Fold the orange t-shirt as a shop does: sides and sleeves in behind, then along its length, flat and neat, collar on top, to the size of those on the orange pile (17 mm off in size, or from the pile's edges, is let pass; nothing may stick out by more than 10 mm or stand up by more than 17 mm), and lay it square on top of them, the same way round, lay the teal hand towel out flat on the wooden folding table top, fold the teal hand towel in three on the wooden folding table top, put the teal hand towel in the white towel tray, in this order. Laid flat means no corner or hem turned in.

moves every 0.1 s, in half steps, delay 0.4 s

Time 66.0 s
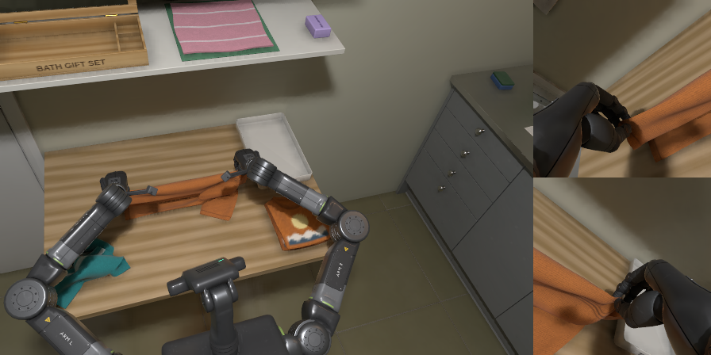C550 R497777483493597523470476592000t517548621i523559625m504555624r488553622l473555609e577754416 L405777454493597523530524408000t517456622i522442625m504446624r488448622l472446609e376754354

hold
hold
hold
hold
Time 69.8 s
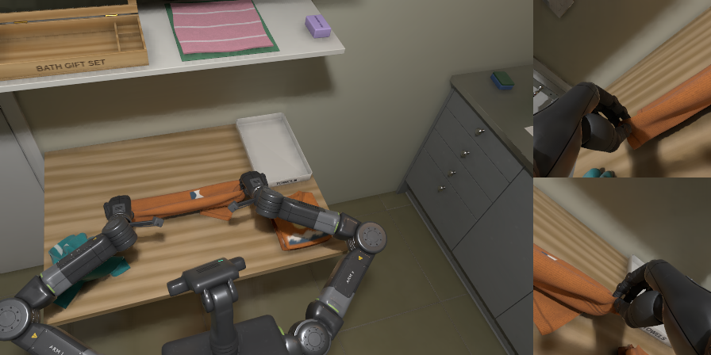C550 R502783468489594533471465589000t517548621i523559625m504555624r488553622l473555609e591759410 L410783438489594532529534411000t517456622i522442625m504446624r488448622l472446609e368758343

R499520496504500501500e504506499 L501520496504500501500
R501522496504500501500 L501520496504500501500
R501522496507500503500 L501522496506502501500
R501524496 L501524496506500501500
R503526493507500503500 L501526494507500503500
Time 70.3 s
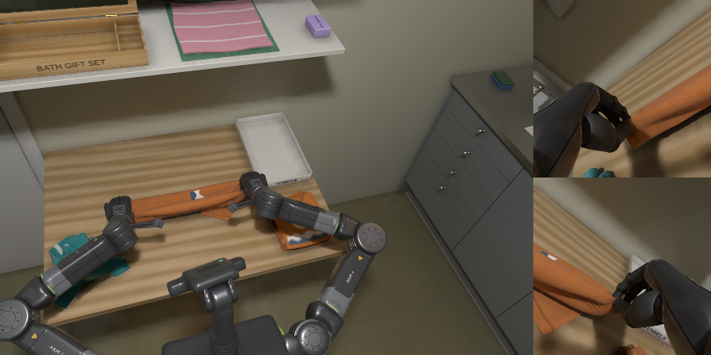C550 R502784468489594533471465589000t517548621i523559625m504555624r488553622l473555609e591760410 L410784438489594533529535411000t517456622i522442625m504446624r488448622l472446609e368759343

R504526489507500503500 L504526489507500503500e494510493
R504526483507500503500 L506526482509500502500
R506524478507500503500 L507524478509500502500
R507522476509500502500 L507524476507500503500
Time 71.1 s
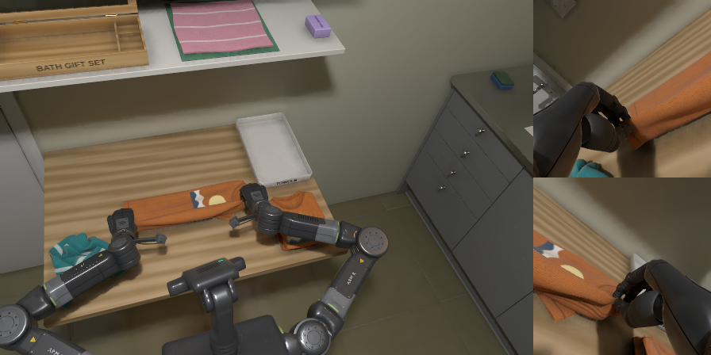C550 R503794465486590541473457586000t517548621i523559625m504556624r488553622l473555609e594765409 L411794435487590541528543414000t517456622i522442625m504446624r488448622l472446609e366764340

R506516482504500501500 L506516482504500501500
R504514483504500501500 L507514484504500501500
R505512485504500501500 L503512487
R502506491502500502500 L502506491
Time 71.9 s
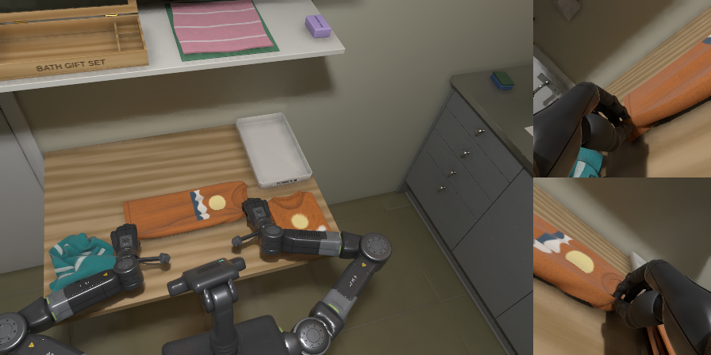C550 R505802458485587547473451583000t517548621i523559625m504556624r488553622l473555609e598771407 L413802429485587547527550417000t517456622i522442625m504446624r488448622l472446609e364770337

hold
R501498496 L502498498
R503500493 L503500493
R504500489 L502500491502500502500
R504502489 L502500489
R503502487 L504500489
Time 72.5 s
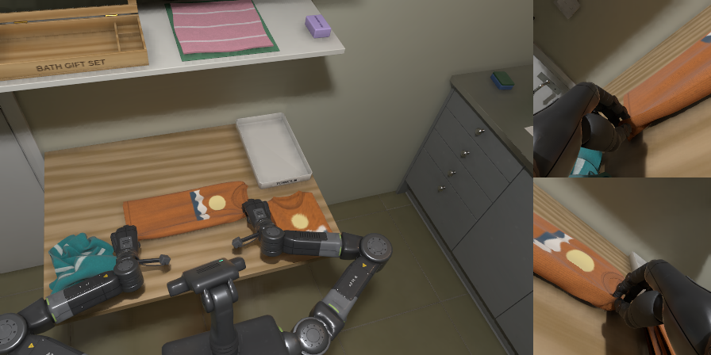C550 R505802458485587548474450582000t517548621i523559625m504556624r488553622l473555609e599771406 L414802428485587547527550417000t517456622i522442625m504446624r488448622l472446609e363770336

R504502489 L504502489
R504500491 L502502491
R502500491 L502500491
hold
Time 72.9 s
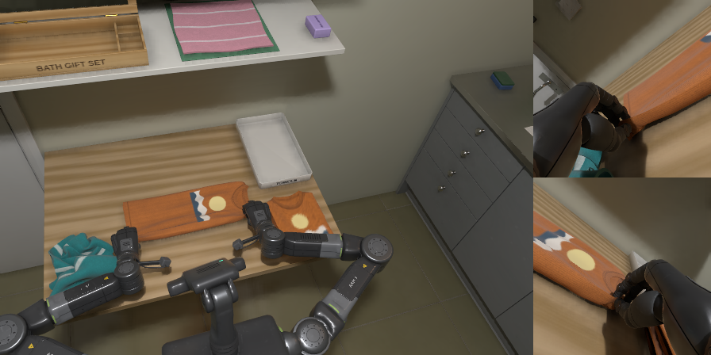C550 R506803456484587548474450582000t517548621i523559625m504556624r488553622l473555609e599771406 L414803427485586548526551418000t517456622i522442625m504446624r488448622l472446609e363771336

hold
hold
hold
hold
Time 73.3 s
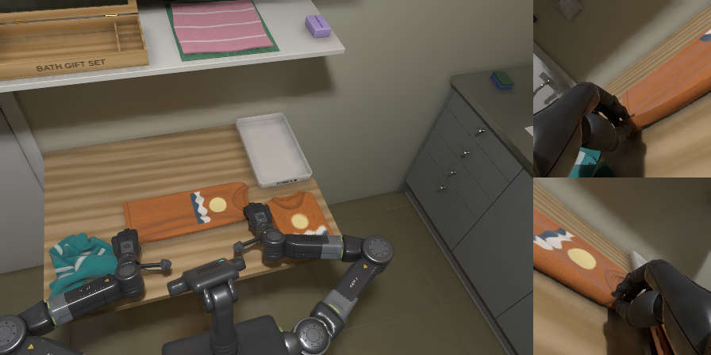C550 R506804455485587548474450583000t517548621i523559625m504556624r488553622l473555609e600772405 L415804425485586548526551418000t517456622i522442625m504446624r488448622l472446609e363771336

Rt502519490 Lt502478489i498517493
Rt501512494i497487495m500497498r500501500l500501500 Lt501485493i498513495m500502499r499499500l500499500
Rt499497500i498496498m500502500r499506500l500506500 Lt499500500i499504499m500497501r499494500l500494500
Rt499488503i499500500m500504501r500507500 Lt499509502i500499500m500495501r500493500
R502496498t499482504i499505500m500508502r500508500l500506500 L500498498498500500500t499515502i500494500m500490501r501492500l500493500
Ri499504500m500504501r500504500l500504500 Lt499511502i500497500m500495501r500497500
Rt500490501i500506500m500506500r500506500l500507500 L500496498t499509501i500494500m500493501r500493500l500492500
R500496498t500498500i500501500m500501500r500502500l500504500 Lt500503500i500497500m500498500r500496500l501495500
Rt500496500i500505500m500505500r500506500l500506500 Lt500505500i500494500m500495500r500493500l501494500
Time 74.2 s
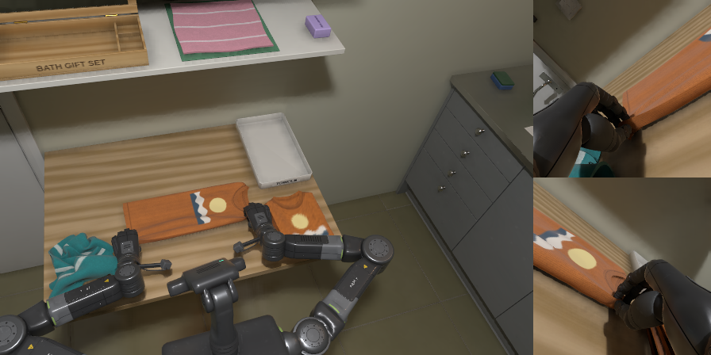C550 R506804455485587548474450582000t515546621i521559625m504557624r487556622l473558609e600772405 L415803425485586548526551418000t516457622i521442625m504445624r487444621l472442609e363771336

R500494498t500499500i500502500m500502500r500502500l500503500 L502496498t500502500i500498500m500498500r500498500l500498500
R502494498t500496500i500505500m500505500r500505500l500505500 L501494496t500504500i500496500m500496500r500496500l500496500
R501492496500500498500t500498500i500502500m500502500r500502500l500502500 L501492496498500500500i500498500
R503488493498500498500t500496500i500504500m500503500r500504500l500503500 L501488494t500503500i500497500m500497500r500496500l500496500
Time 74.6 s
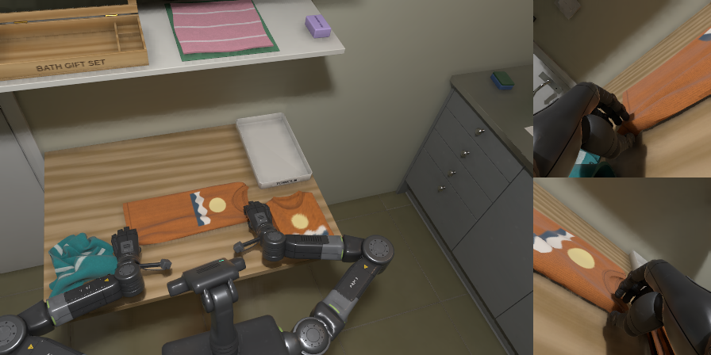C550 R506803455485587548474450582021t515529624i521564625m504564625r488564622l473566609e600771405 L414803425485587547526550417020t515471624i521436625m504435625r488436621l472433609e363771336

R502482491t500498500i500502500r500502500 L503482493498500498500t500503500i500498500m500498500e502484500
R504478491496500499500t500497500i500503500m500503500r500503500l500503500 L504478489498500498500i500498500m500498500r500498500l500498500
R504474489e502482498 L504474489496500499500t500502500i500498500m500498500r500498500l500498500
R504470489494500499500t500498500m500502500l500502500e499476496 L504472489493498497500t500502500i500498500m500498500
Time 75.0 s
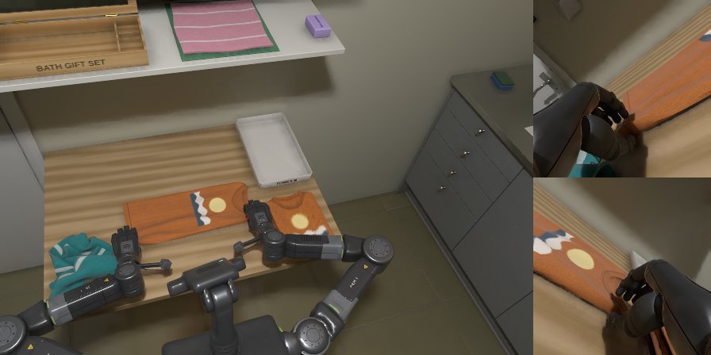C550 R506803454485587547473450583028t515526624i521568625m504569625r488569622l473571609e600771405 L415803425484587547526550417028t515475624i521431625m504431625r488431622l472429609e363770335

R502468491491500498500t500498500i500502500m500502500r500501500l500502500 L502468491491498498500i500498500m500498500r500498500l500498500
R502462491489500496500i500501500r500501500 L502462491491500496500r500499500
R502464491487500495500t500498500i500502500r500502500 L504462491487500497500t500502500i500499500m500499500r500499500
R500458492487500495500i500501500l500501500 L503458493487500495500i500499500m500499500l500499500
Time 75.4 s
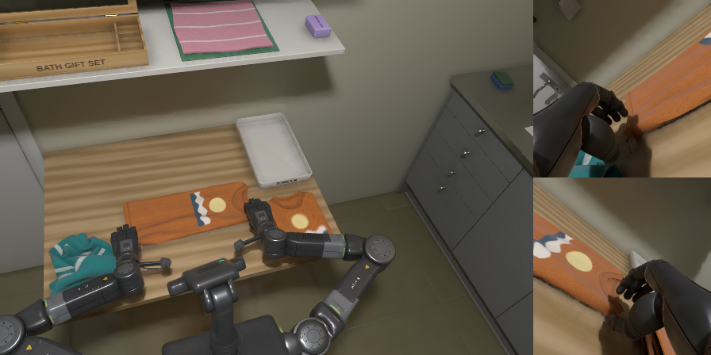C550 R507799453486588545473452584034t515523624i521571625m504571625r488572622l473574610e600769405 L415799423485588545527548416034t515478624i521429625m504429625r488428622l472426609e363768335

R501452494487500497500t501498500i500501500m500501500l500501500 L503452493485500495500i500499500m500499500r500499500
R502448491487500497500r500501500 L503448493487500495500i500499500m500499500r500499500l500499500
R505444493487500495500i500501500m500502500r500501500l500502500 L503444493487500497500t500501500i500499500m500499500r500498500l500499500
R502440491487500495500t500499500 L503440493487500497500i500499500m500499500l500499500e510462506
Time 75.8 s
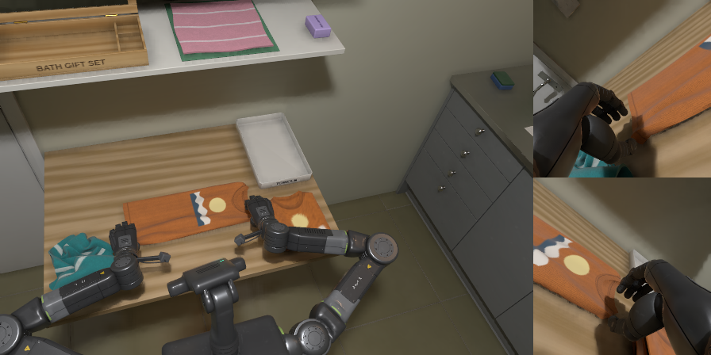C550 R507793451488591539472459587037t514521624i521573625m504573625r487574622l472576610e600764404 L416793421487591539528541413037t515479624i521427625m504427625r488426622l472424609e364763335

R501442494487500495500 L502442491487500497500
R501460494491500498500 L503460493491500498500
hold
hold
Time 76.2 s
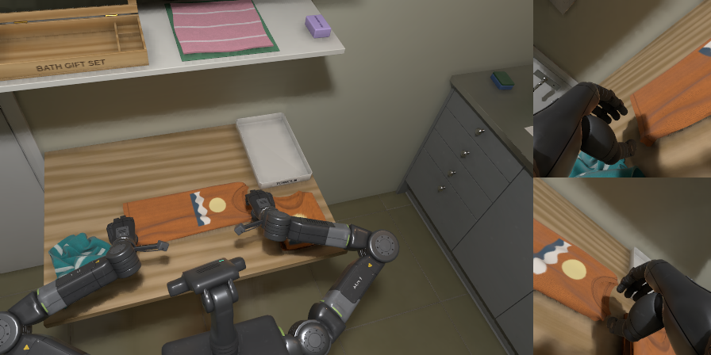C550 R508784450490595531471468590040t515519624i521574625m504574625r487575622l472577610e598759405 L416784420490595530530532410040t515480624i521426625m504426625r487425622l472423609e365758336

hold
hold
hold
B500501499
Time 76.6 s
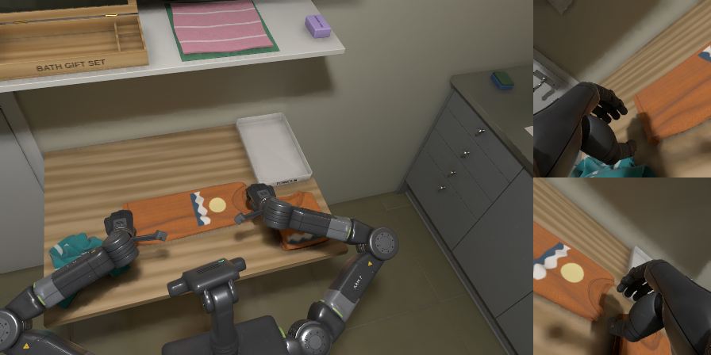C550 R508777449492597525470474592041t515519624i521575625m504575625r487575622l472578610e596755405 L417777419491597524530526408041t515481624i521425625m504425625r487424622l472423609e367753336

B501505493
B502515481
B503526467
B504536454
